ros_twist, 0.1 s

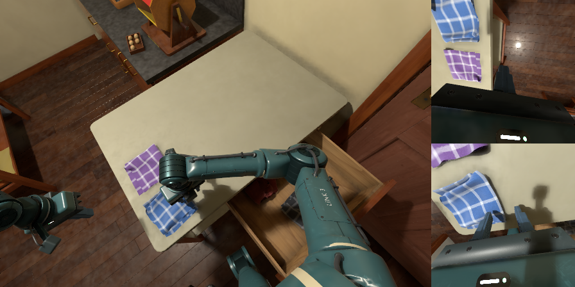R 397 -131 880, 0 6 -100, 5 -100 -6, 48. L 490 124 957, 0 -17 -99, 10 98 -17, 0. Base. Camera 209 -175 1505, 41 -17 -90, -56 -83 -9

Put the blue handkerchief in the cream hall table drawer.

right_twist: {linear: {x: 0.002, y: 0.031, z: 0.000}, angular: {x: 0.00, y: 0.02, z: 0.16}}
right_gripper: {position: 0.048}
left_twist: {linear: {x: 0.000, y: 0.000, z: 0.000}, angular: {x: 0.00, y: 0.00, z: 0.00}}
left_gripper: {position: 0.000}
cmd_vel: {linear: {x: 0.000, y: 0.000}, angular: {z: 0.00}}
